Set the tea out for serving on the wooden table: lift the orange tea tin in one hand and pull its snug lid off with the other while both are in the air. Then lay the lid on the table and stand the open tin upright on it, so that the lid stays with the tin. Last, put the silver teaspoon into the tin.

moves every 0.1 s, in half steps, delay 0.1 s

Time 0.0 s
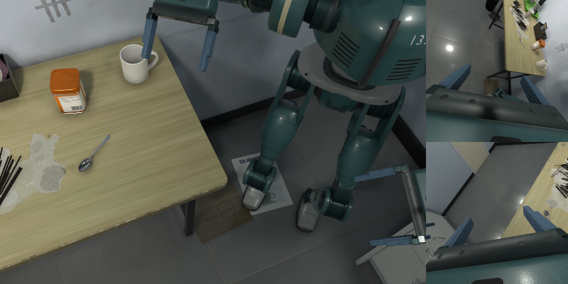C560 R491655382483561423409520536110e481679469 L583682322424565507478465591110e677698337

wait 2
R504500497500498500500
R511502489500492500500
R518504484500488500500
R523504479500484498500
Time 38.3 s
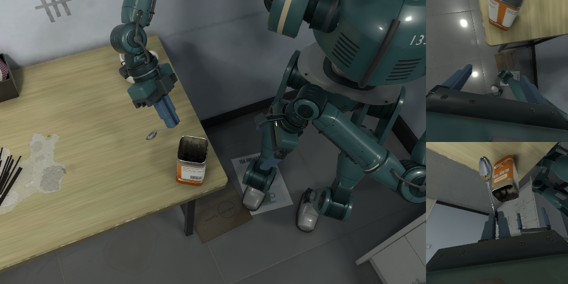C560 R492707381546576454551520584008e487625467 L546733383468595499496500600103e627708351

R543472477499528476500
R543476477499528476500
R543480479499526476500
R539488481498520480500
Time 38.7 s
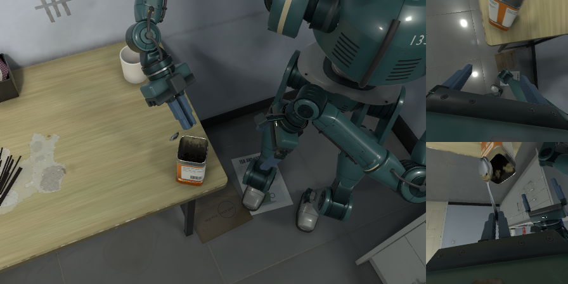C560 R502701376549567444570509571008e489624469 L546733383468595499496500600103e627708351

R534498484500514486500
R524506489499508492500
R513508494500504496500
hold
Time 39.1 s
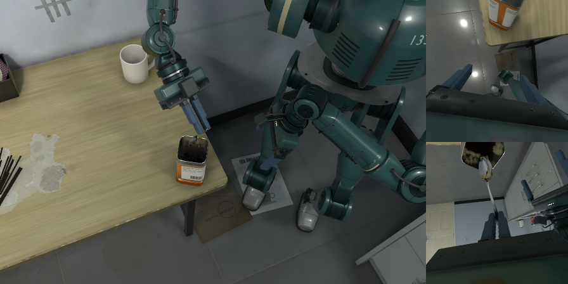C560 R509701373549561438578501562008e488626469 L546733383468595499496500600103e627708351

R502502500
hold
R500500500
hold
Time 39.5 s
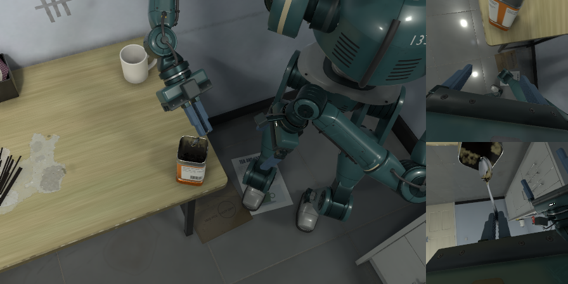C560 R509701372549561438579500562008e488626469 L546733383468595499496500600103e627708351

R500508500
R498520502
R496536503
R495548505
R495556505
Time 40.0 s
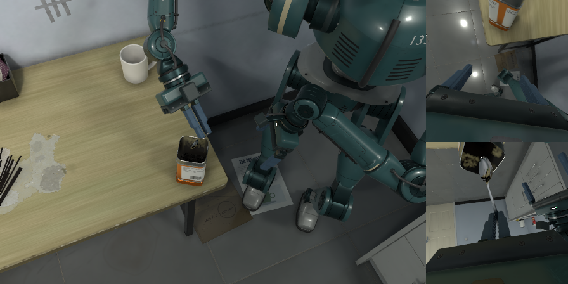C560 R509707373549561438578500562008e485630468 L546733383468595499496500600103e627708351

R493558505
R493558507
R493554507
R495546505
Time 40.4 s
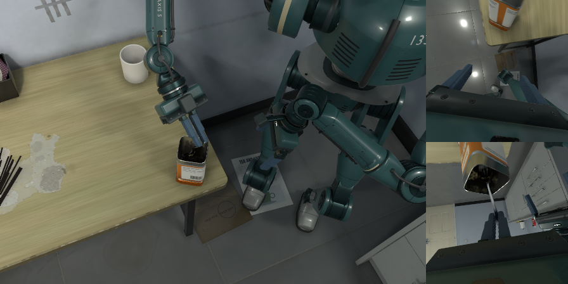C560 R508719374549561438578500562008e482639467 L546733383468595499496500600103e627708351

R498536504
R496528501
R498522502
R498516502
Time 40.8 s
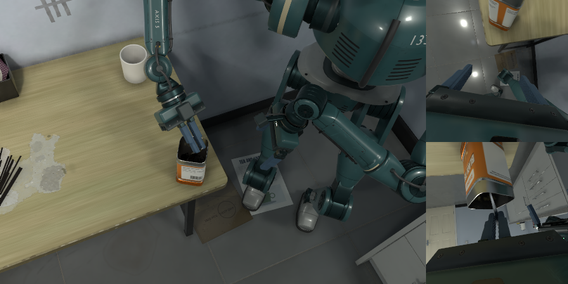C560 R507727375549561438578500562008e480645467 L546733383468595499496500600103e627708351

R498510502
hold
hold
hold
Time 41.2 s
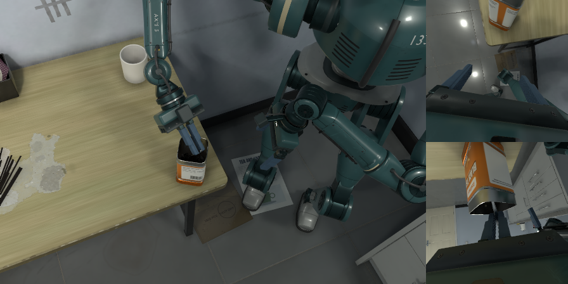C560 R507728375549561438578500562008e480646467 L546733383468595499496500600103e627708351

R500500500500500500510
hold
hold
hold
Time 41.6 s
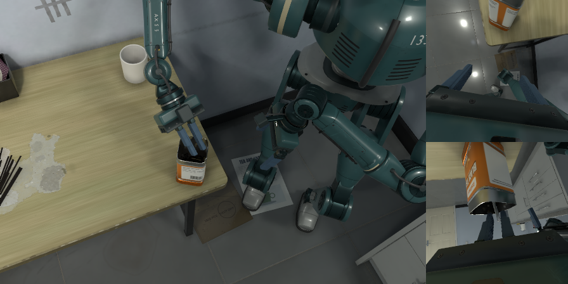C560 R507728375549561438578500562018e480646467 L546733383468595499496500600103e627708351

hold
R498494502
R495484507
R490472515
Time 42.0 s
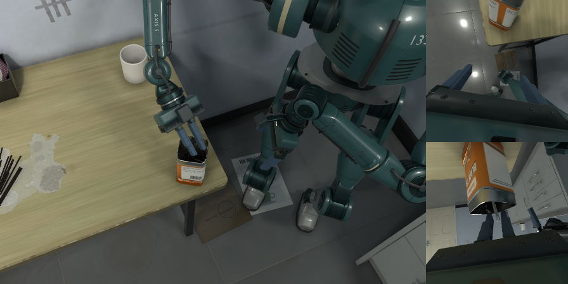C560 R506728376549561438579500562018e480644467 L546733383468595499496500600103e627708351

R483464522
R474458533
R466456544498500500540
R459456553498500500540
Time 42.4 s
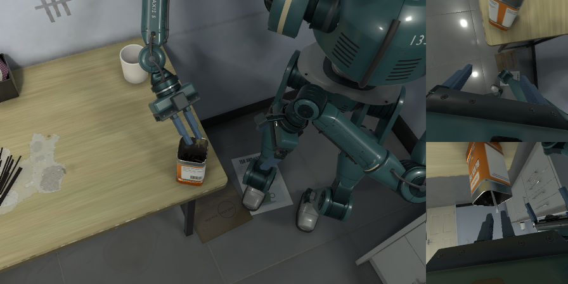C560 R503721380549561438579500562018e483636470 L546733383468595499496500600103e627708351

R455458557500500500537
R464470544
R478482528
R490492513
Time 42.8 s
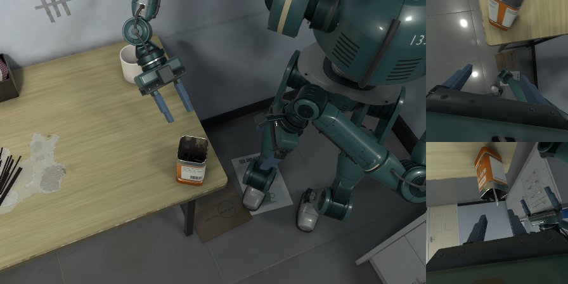C560 R494712391548561437579501562050e490627476 L546733383468595499496500600103e627708351

hold
R500500500
hold
hold
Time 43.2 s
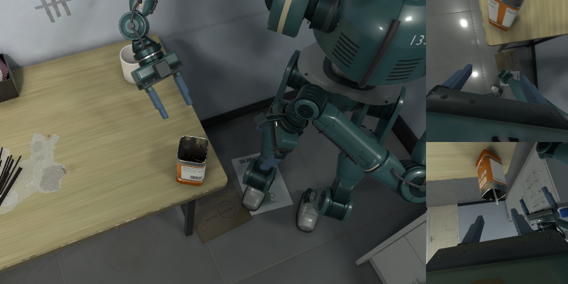C560 R493711393549561437579501562060e491626477 L546733383468595499496500600103e627708351

hold
hold
hold
hold
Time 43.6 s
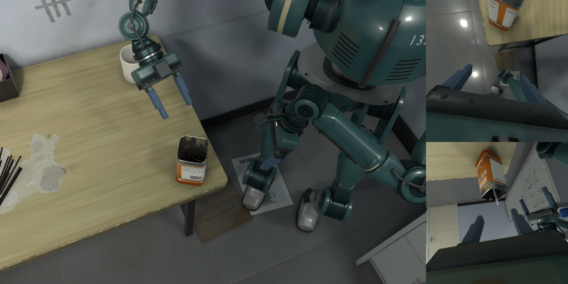C560 R493711393549561438579501562060e491626476 L546733383468595499496500600103e627708351

hold
hold
hold
hold
